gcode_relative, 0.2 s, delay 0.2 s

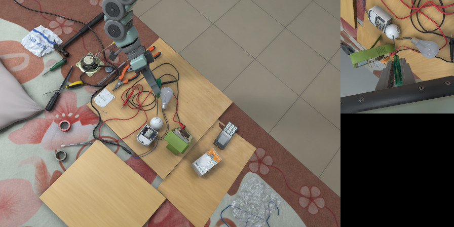R 318 16 160, -7 73 -68, -48 -63 -62, 17. Base. Camera 601 297 1013, -29 -19 -94, -77 62 11

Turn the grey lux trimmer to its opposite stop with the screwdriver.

G91 G1 X0.0 Y0.0 Z0.0 A0.0 B0.0 C0.0 S1.5
